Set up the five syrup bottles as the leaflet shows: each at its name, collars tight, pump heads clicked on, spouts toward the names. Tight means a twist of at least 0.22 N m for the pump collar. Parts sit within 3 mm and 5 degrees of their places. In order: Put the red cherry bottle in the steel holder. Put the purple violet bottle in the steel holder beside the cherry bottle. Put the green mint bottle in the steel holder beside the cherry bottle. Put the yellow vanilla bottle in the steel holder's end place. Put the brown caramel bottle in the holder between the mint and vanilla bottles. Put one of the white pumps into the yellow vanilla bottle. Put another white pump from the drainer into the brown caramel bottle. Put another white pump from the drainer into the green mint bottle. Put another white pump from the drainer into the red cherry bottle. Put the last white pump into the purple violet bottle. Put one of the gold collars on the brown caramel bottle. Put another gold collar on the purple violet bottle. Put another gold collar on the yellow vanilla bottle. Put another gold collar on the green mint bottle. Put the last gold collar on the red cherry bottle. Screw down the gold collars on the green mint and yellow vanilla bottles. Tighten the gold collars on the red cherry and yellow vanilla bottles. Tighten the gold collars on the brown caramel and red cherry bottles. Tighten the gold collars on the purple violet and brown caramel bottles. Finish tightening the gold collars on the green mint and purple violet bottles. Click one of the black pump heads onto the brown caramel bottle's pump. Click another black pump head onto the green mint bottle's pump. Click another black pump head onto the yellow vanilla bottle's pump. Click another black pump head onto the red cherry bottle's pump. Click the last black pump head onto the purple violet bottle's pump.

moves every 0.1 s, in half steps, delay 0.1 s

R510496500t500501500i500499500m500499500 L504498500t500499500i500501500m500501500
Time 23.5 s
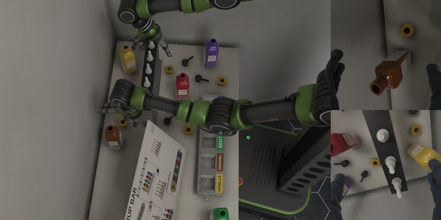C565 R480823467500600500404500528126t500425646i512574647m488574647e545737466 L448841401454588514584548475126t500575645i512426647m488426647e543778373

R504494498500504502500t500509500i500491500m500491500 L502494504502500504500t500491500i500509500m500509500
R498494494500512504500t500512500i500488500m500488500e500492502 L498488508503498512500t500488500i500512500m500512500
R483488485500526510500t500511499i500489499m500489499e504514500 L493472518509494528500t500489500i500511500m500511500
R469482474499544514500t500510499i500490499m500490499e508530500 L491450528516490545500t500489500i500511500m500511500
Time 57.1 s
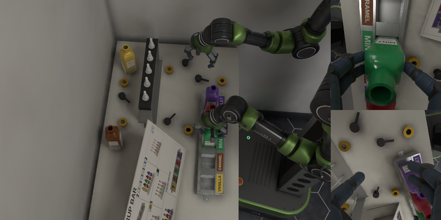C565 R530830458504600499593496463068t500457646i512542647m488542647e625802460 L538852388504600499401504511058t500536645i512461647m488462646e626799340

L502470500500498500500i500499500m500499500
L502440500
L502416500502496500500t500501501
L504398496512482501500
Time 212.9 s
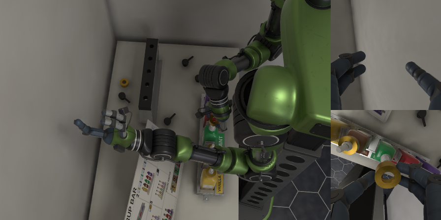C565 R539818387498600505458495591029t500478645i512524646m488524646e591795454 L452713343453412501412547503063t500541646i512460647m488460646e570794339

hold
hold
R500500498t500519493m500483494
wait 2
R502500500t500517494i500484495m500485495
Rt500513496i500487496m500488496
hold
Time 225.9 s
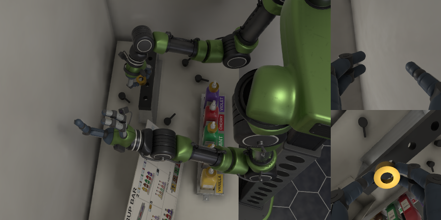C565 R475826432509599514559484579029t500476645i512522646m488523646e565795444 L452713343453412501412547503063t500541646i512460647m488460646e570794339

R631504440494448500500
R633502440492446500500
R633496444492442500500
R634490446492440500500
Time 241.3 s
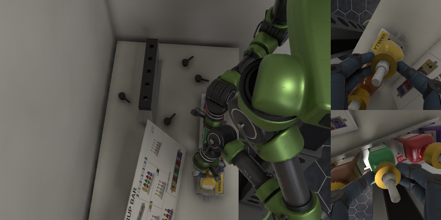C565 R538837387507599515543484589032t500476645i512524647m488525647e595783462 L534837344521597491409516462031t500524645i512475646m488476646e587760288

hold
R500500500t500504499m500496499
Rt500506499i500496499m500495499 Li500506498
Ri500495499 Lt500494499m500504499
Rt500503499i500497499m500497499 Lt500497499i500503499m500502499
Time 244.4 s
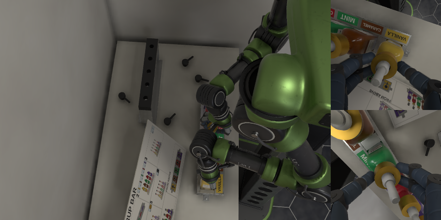C565 R539837387488599511428484568031t500475645i512524646m488524646e592784456 L535837343517597515496516401032t500525645i512475646m488476646e600765311

R496500498498630500500 L498498506500640502500t500490497m500507498
R496500500498624502500 L498500506500640500500
R496500500500618502500t500511497 L498498504500632500500t500489497i500510498m500508498
R496500500500610502500t500510497i500491498m500492498 L500498504500594500500t500490497
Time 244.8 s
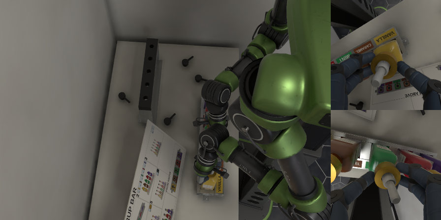C565 R539837387499599516494484598031t500475645i512524646m488524646e595783460 L534837344522597498425516435031t500524645i512475646m488476646e590762292

R496500500498600502500t500509498i500492498 L500498502m500507498
R498500500498570502500m500493498 L500498502502516502500t500491498i500509498
L500498500t500495499i500506498m500504499
Rt500508498
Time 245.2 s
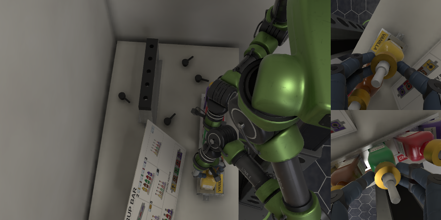C565 R538837387507599514545484588032t500475645i512524647m488524646e595783462 L534837344520598491409515462031t500524645i512475647m488476646e587760287

Ri500493498 L500500500500500500500t500495499i500505499m500503500
Rt500507498m500494498
hold
Rt500504499i500496499m500497499 Lt500498499i500503499m500502499
Rt500500501i500499500m500499500 Lt500501500i500501500m500501500
R500500500500482500500t500498500i500501500m500501500 L500498500500474500500t500502500i500499500m500499500
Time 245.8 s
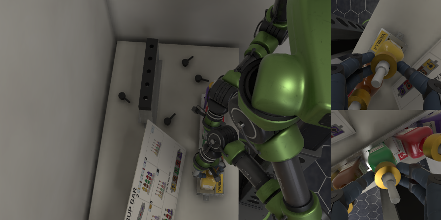C565 R538837387507599514547484587033t500475645i512525647m488525646e595783462 L534837344520598491409515462033t500525645i512474647m488475646e587760287

R502500500500450500500t500497500i500503500m500502500 L500498498500430500500t500503500i500497500m500497500
R502500500500418498500t500497499i500503500m500503500 L500500496500390500500t500503500i500497500m500496500
R504500500500398500500 L500500496500368500500
R504498500500388500500t500499500m500502500 L502500496500362500500m500499500
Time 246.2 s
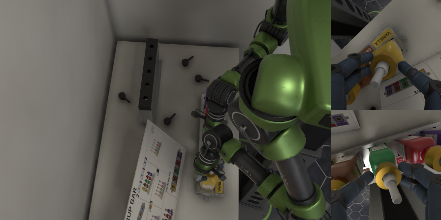C565 R538837387502599516512484598039t500471645i512528647m488528646e595783461 L534837343522598503439516422040t500528645i512472647m488472647e595763298

R506500502500380500500 L504500498500360498500t500501500
R504500502500372498500t500499500 L504500498498360498500t500501500
R504500502500366498500t500499500 L504500498498360498500t500501500
R502498502500364498500 L502498498498386498500
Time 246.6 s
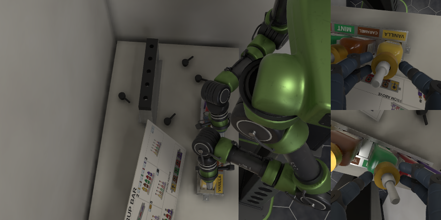C565 R539837387490599513444483581041t500471645i512528647m488529646e593784457 L535837343513598518515516402041t500529645i512471647m488471647e603766317

R502498504500364498500 L502498498500428500500
R502500504500386498500 L502500500500470500500
R502500502500428498500 L502500500
hold
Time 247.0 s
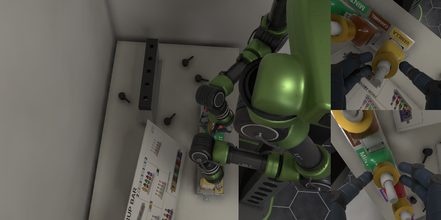C565 R539837387484599504405484528041t500470645i512528647m488529646e590784453 L535837343507598521545516412041t500530645i512471647m488471647e605766325

Ri500501500
hold
hold
R500500500500502500500t500504500i500495500m500495500 Lt500499500i500502500
Lt500490498i500508498m500507499
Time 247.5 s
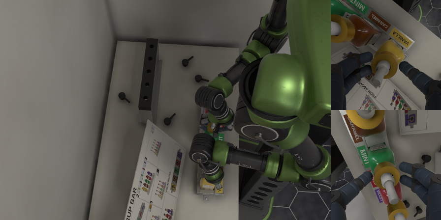C565 R539837387485599504404484525040t500471645i512528647m488528646e589785453 L535837343507598521545516412041t500530645i512472647m488471647e605766325

Rt500504500 L500500500500502500500t500497500i500504500m500503500
R500498500500510500500t500507499i500494499m500495499 L500500500500510500500t500492498i500507498m500507499
R500500500500546500500t500515495i500489496m500489497 L498500502500546500500t500485495i500513496m500512497
R498500498500588500500t500517494i500488496m500487496 L496500502500590500500t500481493i500517495m500515496
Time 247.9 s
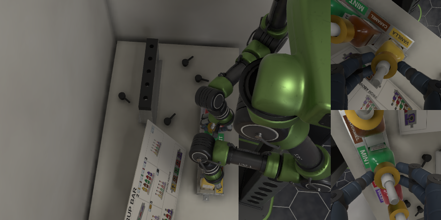C565 R539837387485599505406484532031t500475645i512523646m488524646e589784453 L535837343508598520538516409031t500524644i512476646m488477646e605766323

R498500498500622500500t500515495m500488497 L496500504500624500500t500485495i500513496m500510497
R496498496500636500500t500512496i500490497m500490497 L496498504500636500500t500488497i500511498m500508498
R496498498500636502500t500511497i500491498m500490498 L496498504500640500500
R496498498498630502500t500510497m500491498 L496500504500640500500t500489497i500510497m500507498
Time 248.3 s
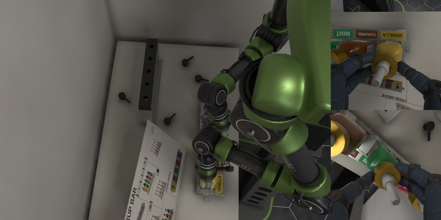C565 R539837387493599515452483586030t500476644i512523646m488524646e593784457 L534837343521597509467516407030t500524644i512476647m488477646e598765306

R496500498498624502500i500492498 L498500506500640502500i500511497
R496500498498618502500t500509498m500492498 L500500504500632502500t500490497i500510497
R496500500498612502500t500508498i500493498 L500500504500594502500t500491497m500507498
R496498500498600502500m500493498 L500500500500550500500t500492498m500506498
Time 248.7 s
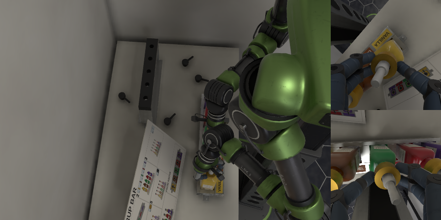C565 R538837387503599516519484597031t500476645i512523646m488524646e595783461 L534837344521597492412515455030t500524644i512476647m488477646e588761289

R498500500498570502500t500507498i500494498 Li500509497
Rt500507499m500494499 Li500509498
Rt500506499i500494499 Lt500493498
Rt500507499 Lt500495499i500507498m500504499
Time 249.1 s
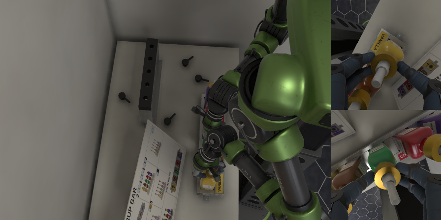C565 R538837387507599514547485587031t500476645i512523646m488524647e596783462 L534837344520597491409515462031t500524645i512476646m488477646e588760288

Rt500506499i500495499
Rt500505499i500496499m500495499
Rt500502499i500498499m500498499 Lt500497499i500503499m500502499
Rt500500499i500499500m500499500 Lt500499500i500500501m500501500
R500500500500482500500t500498500i500501500m500501500 L500500500500476500500t500501500i500499500m500499500
R502500500502450500500t500497500i500503500m500502500 L500500498500432500500t500503500i500498500m500497500
R502500500502418500500t500496500i500504500m500504500 L500500496500390500500t500503500i500497500m500497500
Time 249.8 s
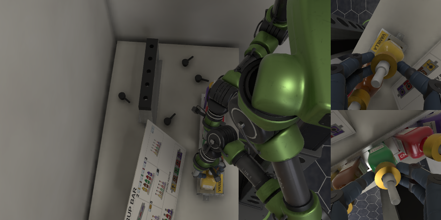C565 R538837387506599514543484589034t500474645i512525647m488526647e596783462 L534837344521598492412516456034t500525645i512474647m488475646e589761290

R504500500500398500500t500497500 L500500496500366500500i500498500
R504498500498388498500 L502498498500360500500
R506500502498380498500i500501500 L502498498500360500500
R504500502500374498500 L504498498498360500500t500501500i500499500
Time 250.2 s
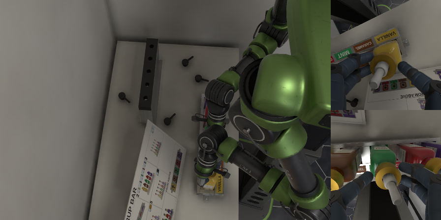C565 R539837387497599516487484598041t500471645i512528647m488529647e595783459 L534837343520598510466516407039t500528645i512472647m488472646e600765308

R504500502500368500500 L504500498498362498500t500502500m500499500
R502498502500364500500t500499501 L504500498498386498500
R502500504500362498500 L502500498500430498500
R502500504500386498500t500499500 L502500500500470500500
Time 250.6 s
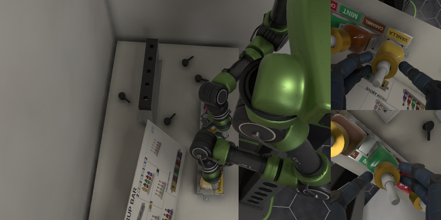C565 R539837387486599510423483561042t500470646i512529647m488529647e591784455 L535837343509598520538516409041t500530645i512471647m488472646e605766324

R502500502500428498500 L500500500500492500500
hold
hold
hold
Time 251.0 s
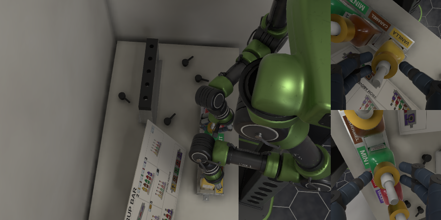C565 R539837387485599503404484525042t500470645i512529647m488529647e589784453 L535837343507598521545516412041t500530645i512471647m488471646e605766325

hold
Rt500505500i500495500m500495500 Lt500496501i500505500m500504501
L500500502500502500500
R500500500500502500500 Lt500496500m500504500
R500500500500510500500t500507498i500495498m500495498 L500500500500510500500t500493498i500507498m500506498
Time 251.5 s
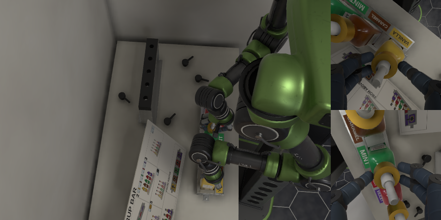C565 R539837387485599504404484525035t500473645i512525647m488525647e589785453 L535837343507598521544516412035t500527646i512474647m488474647e605766325

R500500498500546500500t500513496i500490497m500490497 L498500500500546500500t500491497i500507498m500506498
R498500498500588500500t500515495i500489497m500489497 L498500502500590500500t500495498i500505498m500503499
R498498496500622500500t500513496 L496498504500624500500t500495499i500505499
R496498496500636500500t500514496i500490497m500489497 L496498504500636500500i500506499m500503500
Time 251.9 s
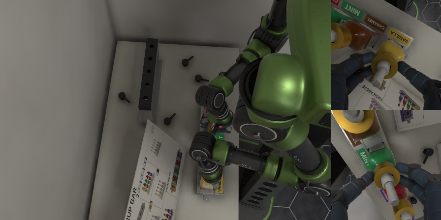C565 R539837387486599509416484552031t500475645i512523646m488524646e591784455 L535838343513598518516516402032t500525645i512476646m488477646e602766315

R496498496500636500500t500513496 L496498504500640500500t500492498i500507498m500505499
R496498498498630502500m500490497 L498500504500640502500t500491497i500508497m500506498
R496498498498622502500t500512497i500491498 L498500504500640502500
R496498500498618502500 L500498504500632502500t500491498i500510498m500507499
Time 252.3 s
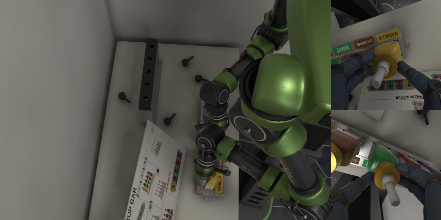C565 R539838387497599516477483596031t500475645i512523646m488524646e595783459 L534838344522597502440516422031t500524645i512475646m488477646e593763296

R496498500498612502500t500511497m500491498 L500498504500594500500t500491498m500507499
R496500500500602502500i500492498 L500498502500550500500t500490497i500511497m500509498
R498500500500570502500t500510497i500493498m500492498 Lt500491497i500510497m500507498
Rt500509498 Lt500493498i500507498m500505498
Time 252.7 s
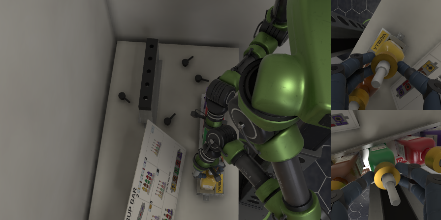C565 R538838387506599515539484591031t500475645i512523646m488524646e595783462 L534838344521597491409516461030t500524645i512476647m488477646e587760287

R500498500t500508498i500493498m500492498 Lt500496499i500505499m500503499
Ri500494498m500493498 Lt500497499i500504499m500502499
Rt500508498 Li500505499m500502500
Rt500507498 Lm500503500
